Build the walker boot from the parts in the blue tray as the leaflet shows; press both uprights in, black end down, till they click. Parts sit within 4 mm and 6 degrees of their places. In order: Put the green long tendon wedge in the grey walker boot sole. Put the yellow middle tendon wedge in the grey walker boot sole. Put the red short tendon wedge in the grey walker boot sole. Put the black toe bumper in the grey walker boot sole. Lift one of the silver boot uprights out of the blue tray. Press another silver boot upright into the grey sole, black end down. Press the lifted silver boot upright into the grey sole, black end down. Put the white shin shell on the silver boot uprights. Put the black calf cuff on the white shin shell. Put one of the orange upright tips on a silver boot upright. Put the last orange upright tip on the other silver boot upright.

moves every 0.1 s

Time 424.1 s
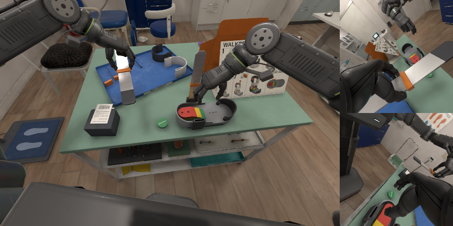C554 R533585327500600500402500478054t512506605i520572606m505573605r491534555l482533550e607556284 L460573354501600501404501471035t513487605i521440605m506440606r492464547l482465543e391544292 E508554

R500473498e499474501 L500472498e501473501
R500476498e499476500 L500475498e501476502
R501475498e499476500 L500474499e501475502
R501473499e499473500 L501472499e501472502
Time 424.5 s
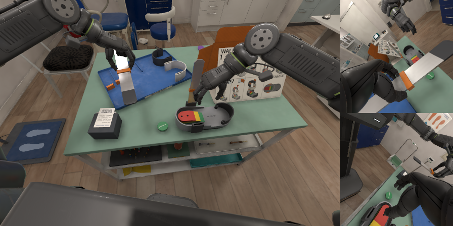C554 R533585327500600500402500478054t512506605i520572606m505573605r491534555l482533550e607556284 L460573353501600501404501471035t514487605i520440605m506440606r492464547l482465543e391544292 E508554

R501473499e500472500 L501473499e501471501
R500478498e500475500 L501478498e501474501
R500486498 L500485498
Re499492500 Lt501477495e502492502
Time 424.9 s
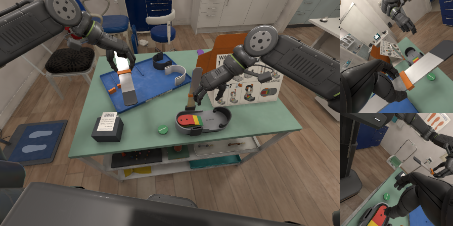C554 R533586327500600500402500478054t512506605i520572606m505573605r491534555l482533550e607556284 L460574354501600501404501471035t514487605i520440605m506440606r492464547l482465543e390544292 E508554

hold
L501498499
hold
hold
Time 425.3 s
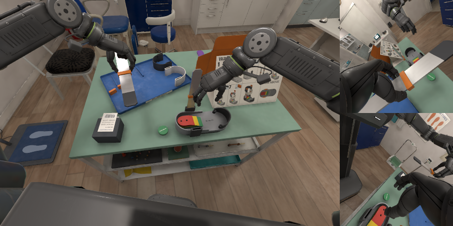C554 R533587327500600500402500478054t512506605i520572606m505573605r491534555l482533550e607556284 L460575354501600501404501471035t513487605i520440605m506440606r492464547l482465543e390545292 E508554

hold
R504495508500504500500e499492502 L510501496506501502500
R508490519500508500500e498485503 L520505495513501504500
R513483534500514500500e495473505 L536511492522502507500e501499502
